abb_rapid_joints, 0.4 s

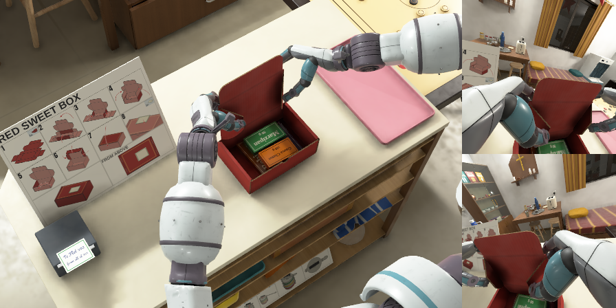R joints 106 49 -100 103 59 -23 91, 780 -44 181, -1 73 -68, 100 -1 -3, 50, tips 21 21 153, 30 92 155, 6 92 155. L joints 58 42 -34 104 61 -54 56, 776 117 182, 2 -73 -68, -100 -5 3, 52, tips 21 -20 153, 30 -92 154, 6 -92 154. Torso joints 487. Base. Camera -32 662 1627, 42 -29 -86, -55 -84 1
T_ROB_R: MoveAbsJ [105.5,49.3,-100.0,103.3,58.6,-23.1,90.6], vmax, fine, tool0;
T_ROB_R: g_MoveTo 50.5;
T_ROB_R: Set_thumb [20.9,21.0,153.5];
T_ROB_R: Set_index [30.3,91.7,154.6];
T_ROB_R: Set_middle [6.1,92.0,154.9];
T_ROB_L: MoveAbsJ [58.3,42.0,-33.8,104.3,60.8,-54.1,56.4], vmax, fine, tool0;
T_ROB_L: g_MoveTo 52.1;
T_ROB_L: Set_thumb [21.3,-19.8,153.5];
T_ROB_L: Set_index [30.0,-92.4,154.3];
T_ROB_L: Set_middle [5.9,-92.2,154.3];
Set_torso [487.0];
Set_base [0.0,0.0,0.0];

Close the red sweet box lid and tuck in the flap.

T_ROB_R: MoveAbsJ [105.5,50.1,-99.9,104.0,58.6,-23.0,90.4], vmax, fine, tool0;
T_ROB_R: g_MoveTo 50.6;
T_ROB_R: Set_thumb [21.9,21.0,153.0];
T_ROB_R: Set_index [30.3,91.9,154.7];
T_ROB_R: Set_middle [6.2,92.1,154.9];
T_ROB_L: MoveAbsJ [57.9,42.7,-33.5,104.9,61.1,-53.9,56.3], vmax, fine, tool0;
T_ROB_L: g_MoveTo 51.2;
T_ROB_L: Set_thumb [21.1,-20.6,153.5];
T_ROB_L: Set_index [29.5,-92.9,153.8];
T_ROB_L: Set_middle [5.5,-92.2,154.5];
Set_base [0.1,0.0,0.0];
